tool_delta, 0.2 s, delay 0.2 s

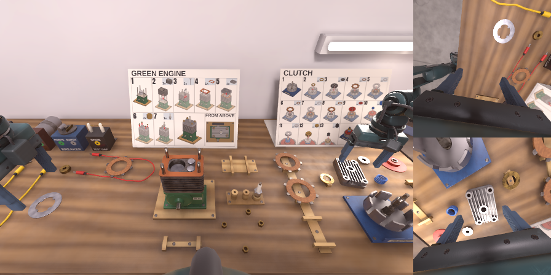R 491 433 402, 1 100 0, -97 1 26, 88. L -362 321 231, 0 100 0, 1 0 100, 84. Base. Head 0 40. Camera 507, 0 64 77, 100 0 0

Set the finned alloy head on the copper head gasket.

R498502529499500499500 B500500500 E499500
